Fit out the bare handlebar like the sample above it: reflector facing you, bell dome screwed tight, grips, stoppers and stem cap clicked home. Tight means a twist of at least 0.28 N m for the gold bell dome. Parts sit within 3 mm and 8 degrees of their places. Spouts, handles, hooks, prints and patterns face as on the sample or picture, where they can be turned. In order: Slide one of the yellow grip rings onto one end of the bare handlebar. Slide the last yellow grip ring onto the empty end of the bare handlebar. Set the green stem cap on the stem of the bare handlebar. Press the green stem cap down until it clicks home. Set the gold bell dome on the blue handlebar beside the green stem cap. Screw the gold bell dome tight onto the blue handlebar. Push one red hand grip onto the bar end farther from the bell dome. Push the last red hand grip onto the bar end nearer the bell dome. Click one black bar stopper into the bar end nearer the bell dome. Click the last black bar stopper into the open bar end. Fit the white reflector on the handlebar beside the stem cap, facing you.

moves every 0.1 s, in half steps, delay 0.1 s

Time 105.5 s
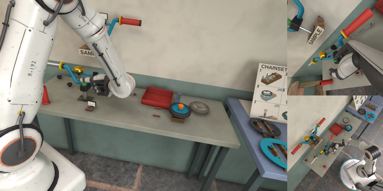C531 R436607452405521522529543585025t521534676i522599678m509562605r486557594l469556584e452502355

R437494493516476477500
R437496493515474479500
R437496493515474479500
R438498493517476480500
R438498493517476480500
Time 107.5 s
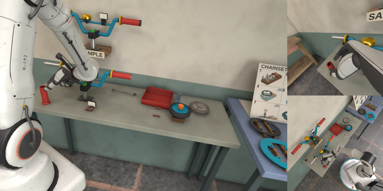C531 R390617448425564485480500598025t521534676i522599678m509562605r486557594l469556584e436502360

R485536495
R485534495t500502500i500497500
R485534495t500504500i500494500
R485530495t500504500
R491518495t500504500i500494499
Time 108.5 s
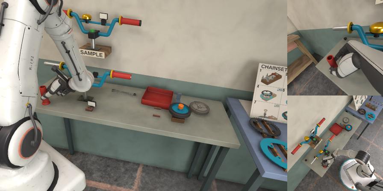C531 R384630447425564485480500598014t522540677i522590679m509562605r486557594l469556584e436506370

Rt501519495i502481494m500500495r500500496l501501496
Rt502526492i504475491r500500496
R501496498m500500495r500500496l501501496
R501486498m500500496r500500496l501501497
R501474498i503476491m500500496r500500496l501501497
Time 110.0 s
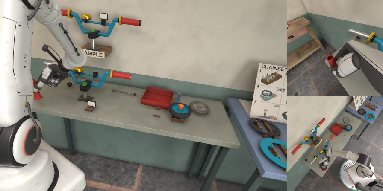C531 R375619443447571454454520586013t521542676i522588678m509564589r486560580l469559573e429504365

R465472507497478471500
R470472514500482469500
R474470520502486465500
R475474523504488466500
R475478528506492465500
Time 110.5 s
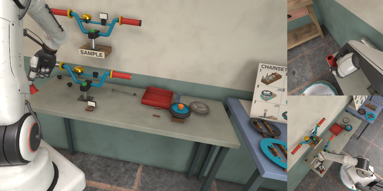C531 R367611446481582445448539576013t521542676i522588678m509564589r486561580l469559572e420505367

R477480533507496463500
R476480535511500465500
R477484536513500466500
R478486534515502465500
R480488535517504466500
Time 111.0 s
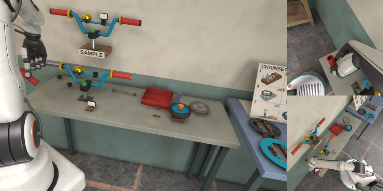C531 R362607456510587452462548579013t521542676i522588678m509564589r486561580l469559572e410509370

R478488534519506467500
R478490534520508470500
R478490534522508471500
R481490533523508472500
R481492533525508472500
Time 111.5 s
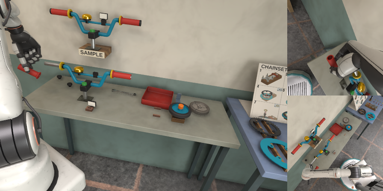C531 R358604467532589467481540590013t521542676i522588678m509564589r486561580l469559572e399514373

R482494531526510475500
R482492531528510476500
R482492531530510477500
R483494529529510479500
R488496528531510480500
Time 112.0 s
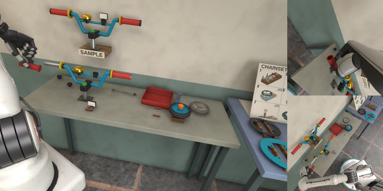C531 R353602477547586483497520598013t521542676i522588678m509564589r486561580l469559572e391520374

R491496527532510480500
R494496526531510482500
R497498523530510484500
R502500519530512484500
R504500511525510486500
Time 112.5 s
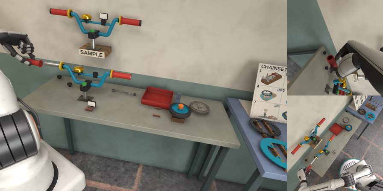C531 R351601486560580502508491599013t521542676i522588678m509564589r486561580l469559572e383527376

R506502505521510490500
R515500501513506493500
R520500497504502496500
hold
hold
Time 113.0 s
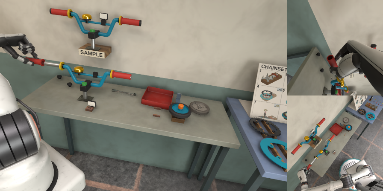C531 R354600488566574510514474596013t521542676i522588678m509564589r486561580l469559572e380530376

hold
hold
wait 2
R503500499
R504500500
hold
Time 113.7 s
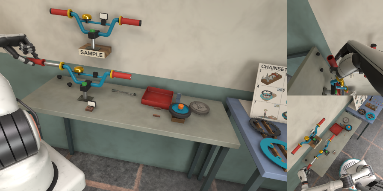C531 R354601488566574510514475596013t521542676i522588678m509564589r486561580l469559572e380530376

hold
hold
R506498496502500501500
R509500496
R511500496
R511498496
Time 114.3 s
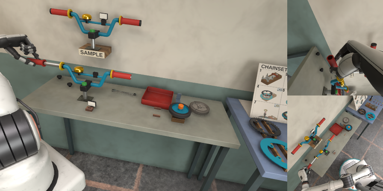C531 R355601488566574510514474596013t521542676i522588678m509564589r486561580l469559572e381529376

R513496496
R515496497
R513500497
hold
hold
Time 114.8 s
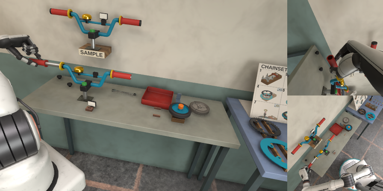C531 R358601487566574510514474596013t521542676i522588678m509564589r486561580l469559572e382527375

hold
hold
R522496493t503529490i505471489
R543496490t504536487i506465485
R556496490t504537486i507464484
R559498490i503463484
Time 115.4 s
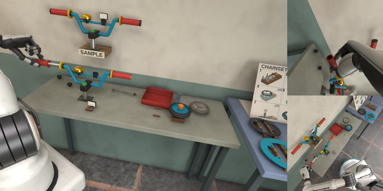C531 R365601486566574511514474595012t525542676i532587678m509564589r486561580l469559572e387522373

R564500492t501537486i497463483
R561500490
R547498490
R536498491t505538486i506464485
R526498493
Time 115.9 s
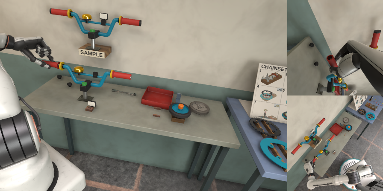C531 R379601484566574511514474596012t522542676i523587678m509564589r486561580l469559572e394515370

R522498496
R521498495
R522498496
R528500494
R532502494
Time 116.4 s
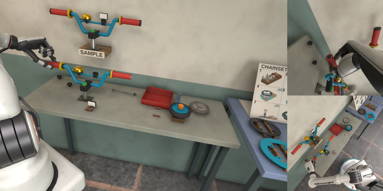C531 R382601483566575511513474596012t526543676i526588678m509564589r486561580l469559572e396513368

R530502495
hold
hold
R517504497t498532489i501468487m500500499
R507504499t497528491i500472489
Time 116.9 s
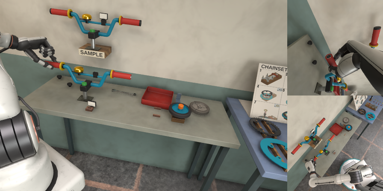C531 R383600483565575512513474596012t527543676i526588678m509564589r486561580l469559572e397512368

R498504499t497525492i501475491
R496500500t499523493i503477492
R498498499t500522494i503478493
R498500499t500521494i502480493
Rt501520495i503480494
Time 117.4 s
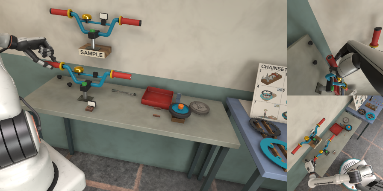C531 R381601484566574510514474596013t522542677i522588678m509564588r486561580l469559572e395514369

R501498498i503481494
Rt502519495
Ri503481494
R498498499
R496498498
Rt503518495i503482495
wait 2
R506498496
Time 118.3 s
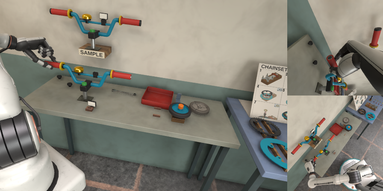C531 R381601484566574510514474595013t522542677i522588679m509564588r486561580l469559572e395514370

R512498495t503514497i502486496
R509498496t500505499i500495499
R504498497t499499500i499500500
R499500497t498499500i499501500
R496500498t499498500i500502500
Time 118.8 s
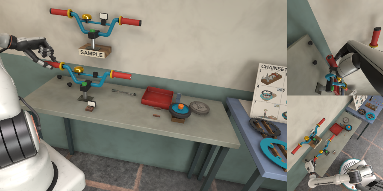C531 R381601483566574511514474596015t523540677i522590679m509564588r486561580l469559572e395514369

Rt499498500i500502500
R501498498t500494499i500506499m500499502r500499502l500499502
Rt499495500i499506499m500500503r500500505l501497504
Rt499498500m500498510r500497508l501497507
Ri500501500m500499508r500499504l501499505
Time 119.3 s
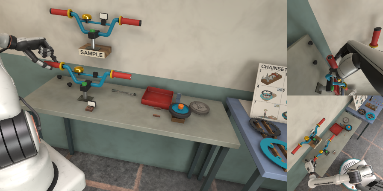C531 R381601483566574510514474596024t522535677i522596678m509564591r486561583l469557575e395514369

Rr500496506l500499503
Ri500499500m500500503r500498507l500500502
R504498497m500500503l500500502
Rm500500503r500500503l501500502
Rm500500503r500500501l501500502
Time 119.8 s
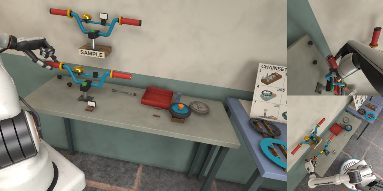C531 R381601483566574510514474596022t521536677i522597678m509562600r486557593l469556581e395514369

Rm499500503l501500503
Rm499500503
R492488498m500500503l500500502
R478470495m500500503
R468460493501502503500
R468462493504504506500
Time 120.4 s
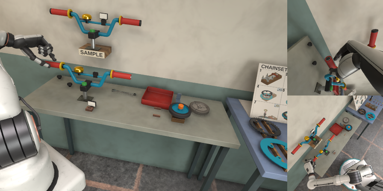C531 R377596483565575510515474595022t521536677i522597678m509561605r486557594l470556584e394514368

R470470498507510513500t500498500i499502500
R476480503512516520500
R479490510517518524500i500502500
R477496515520520526500
R476506521520520526500
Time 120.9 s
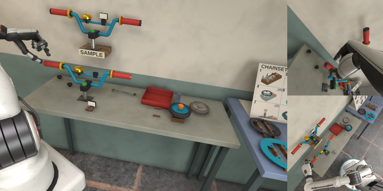C531 R369592485552585512534467588025t521534677i522599678m509562606r486557594l470556584e392516369

R477514528519518525500
R480520535521518524500
R484528541523518525500
R485536546521518524500
R487538552524518523500
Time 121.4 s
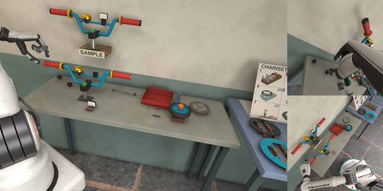C531 R363598494535591520555462575025t521534677i522599678m509562606r486557594l470556584e389522375

R489540553524518523500
R492542552524516523500
R495546554526516524500
R495548554526516524500
R498548553526516524500
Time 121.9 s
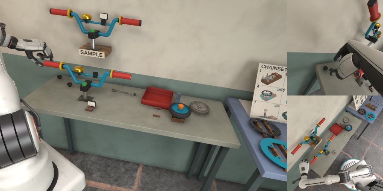C531 R359611510519591536575463555025t521534677i522599678m509562606r486557594l470556584e385535384

R502546550524516523500
R507544544523516525500
R511540535520518526500
R517534524520520526500
R521528515517522524500
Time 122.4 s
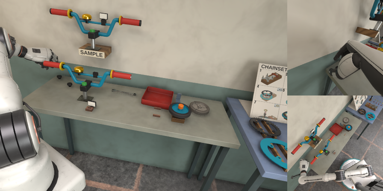C531 R359623524506585552590473534025t521534677i522599678m509562606r486557594l470556584e383549392

R526524506515526523500
R530518499513526522500
R530514493512528522500
R530508489511528519500
R528506485507526517500
